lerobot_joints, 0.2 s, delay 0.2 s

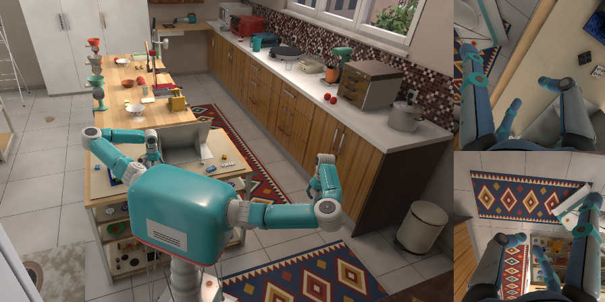R joints 37 109 -22 105 -70 95 104, 359 -513 230, 1 0 -100, -7 100 0, 18, tips 0 -16 123, 95 0 110, 0 16 123, -96 0 108. L joints 65 100 -60 135 -83 81 173, 328 382 126, 3 4 -100, -52 85 2, 43, tips 0 28 123, 93 0 112, 0 -28 123, -96 0 109. Torso joints 340. Base. Camera -796 -518 1202, 77 31 -56, 40 -92 4
{"right_j1.pos": 36.9, "right_j2.pos": 108.6, "right_j3.pos": -22.3, "right_j4.pos": 104.7, "right_j5.pos": -69.6, "right_j6.pos": 94.6, "right_j7.pos": 103.7, "right_grip.pos": 15, "right_thumb_x.pos": 0.0, "right_thumb_y.pos": -15.5, "right_thumb_z.pos": 123.4, "right_index_x.pos": 94.8, "right_index_y.pos": 0.0, "right_index_z.pos": 109.9, "right_middle_x.pos": 0.0, "right_middle_y.pos": 16.3, "right_middle_z.pos": 123.3, "right_ring_x.pos": -96.0, "right_ring_y.pos": 0.0, "right_ring_z.pos": 108.3, "left_j1.pos": 65.5, "left_j2.pos": 100.5, "left_j3.pos": -60.2, "left_j4.pos": 134.5, "left_j5.pos": -83.0, "left_j6.pos": 80.6, "left_j7.pos": 172.7, "left_grip.pos": 34, "left_thumb_x.pos": 0.0, "left_thumb_y.pos": 27.9, "left_thumb_z.pos": 123.2, "left_index_x.pos": 92.6, "left_index_y.pos": 0.0, "left_index_z.pos": 111.7, "left_middle_x.pos": 0.0, "left_middle_y.pos": -28.0, "left_middle_z.pos": 123.0, "left_ring_x.pos": -96.2, "left_ring_y.pos": 0.0, "left_ring_z.pos": 108.6, "t1.pos": 340.4, "forward.pos": 0.0, "left.pos": 0.0, "turn_left.pos": 0.0}

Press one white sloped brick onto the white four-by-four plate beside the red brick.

{"right_j1.pos": 36.9, "right_j2.pos": 108.6, "right_j3.pos": -22.4, "right_j4.pos": 104.7, "right_j5.pos": -69.6, "right_j6.pos": 94.6, "right_j7.pos": 103.7, "right_grip.pos": 15, "right_thumb_x.pos": 0.0, "right_thumb_y.pos": -16.1, "right_thumb_z.pos": 122.8, "right_index_x.pos": 97.1, "right_index_y.pos": 0.0, "right_index_z.pos": 107.6, "right_middle_x.pos": 0.0, "right_middle_y.pos": 15.7, "right_middle_z.pos": 122.7, "right_ring_x.pos": -95.8, "right_ring_y.pos": 0.0, "right_ring_z.pos": 108.6, "left_j1.pos": 99.1, "left_j2.pos": 98.4, "left_j3.pos": -97.4, "left_j4.pos": 133.8, "left_j5.pos": -83.2, "left_j6.pos": 74.7, "left_j7.pos": 172.9, "left_grip.pos": 34, "left_thumb_x.pos": 0.0, "left_thumb_y.pos": 28.0, "left_thumb_z.pos": 123.2, "left_index_x.pos": 95.9, "left_index_y.pos": 0.0, "left_index_z.pos": 108.5, "left_middle_x.pos": 0.0, "left_middle_y.pos": -28.5, "left_middle_z.pos": 122.8, "left_ring_x.pos": -96.4, "left_ring_y.pos": 0.0, "left_ring_z.pos": 108.0, "t1.pos": 340.3, "forward.pos": 0.1, "left.pos": 0.0, "turn_left.pos": 0.0}
